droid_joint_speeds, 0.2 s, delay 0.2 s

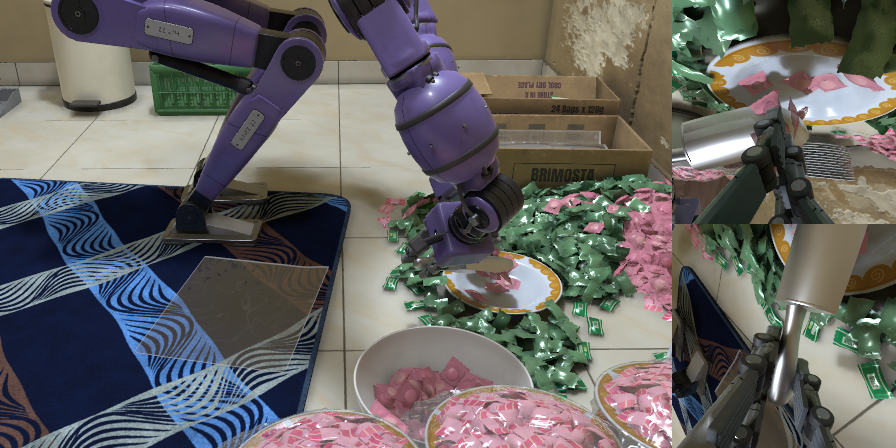R joints 62 63 -65 39 136 -69 -56, 434 -415 122, -27 59 -76, 18 -75 -64, 19. L joints 93 0 -119 29 -93 -14 16, 559 -302 101, 27 -74 -62, 81 53 -27, 0. Torso joints 20. Camera 276 -1444 745, 0 88 -47, 100 0 0

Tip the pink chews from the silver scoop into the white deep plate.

[0.00, 0.00, 0.00, 0.00, 0.00, 0.00, 0.00, 1.00, 0.00, 0.00, 0.00, 0.00, 0.00, 0.00, 0.00, 1.00, 0.000]
